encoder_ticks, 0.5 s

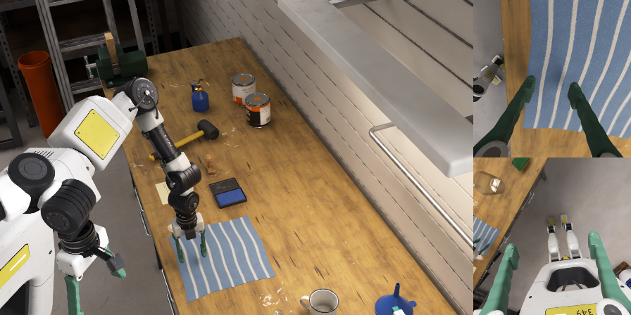R joints 166 -4 -104 90 -70 62 -172, 353 43 1444, 0 0 -100, 0 -100 0, 124. L joints 28 101 -71 114 -34 -10 53, 178 628 899, 0 0 -100, 74 67 0, 60. Torso joints 564. Camera 992 -506 2400, -37 69 -62, 90 43 -6
3932,2007,870,3072,1255,2749,86,124,2367,3193,1246,3343,1660,1938,2650,60,564

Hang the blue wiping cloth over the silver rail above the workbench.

3932,2004,868,3069,1254,2751,85,124,2353,3140,1235,3296,1683,1921,2632,60,564
